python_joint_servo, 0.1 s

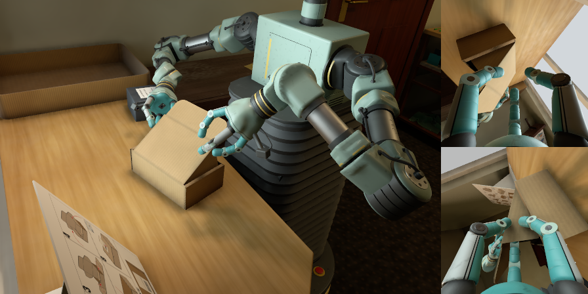R joints 38 62 -56 134 -158 22 80, 465 -108 949, 60 77 -19, -67 37 -64, 17, tips 0 -15 147, 16 8 148, -15 9 148. L joints 70 49 -49 135 -136 97 79, 460 119 1014, 47 -50 -73, 83 54 17, 42, tips 0 29 147, 25 -15 147, -26 -15 146. Torso joints 302. Base. Camera 898 683 1482, -54 -64 -55, -79 61 6
right.servo_j([0.660, 1.085, -0.981, 2.334, -2.754, 0.387, 1.404])
right.gripper.move(0.017)
right.move_thumb(0.000, -0.015, 0.147)
right.move_index(0.016, 0.008, 0.148)
right.move_middle(-0.015, 0.009, 0.148)
left.servo_j([1.222, 0.854, -0.860, 2.360, -2.367, 1.693, 1.383])
left.gripper.move(0.042)
left.move_thumb(0.000, 0.029, 0.147)
left.move_index(0.025, -0.015, 0.147)
left.move_middle(-0.026, -0.015, 0.146)
torso.move(0.302)
base.move(0.000, 0.000, 0.000)

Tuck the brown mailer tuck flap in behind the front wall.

right.servo_j([0.660, 1.086, -0.983, 2.333, -2.750, 0.380, 1.405])
right.gripper.move(0.002)
right.move_index(0.011, 0.013, 0.147)
right.move_middle(-0.007, 0.006, 0.144)
left.servo_j([1.462, 0.647, -1.023, 2.170, -2.357, 1.996, 1.467])
left.move_index(0.026, -0.015, 0.147)
left.move_middle(-0.025, -0.015, 0.146)
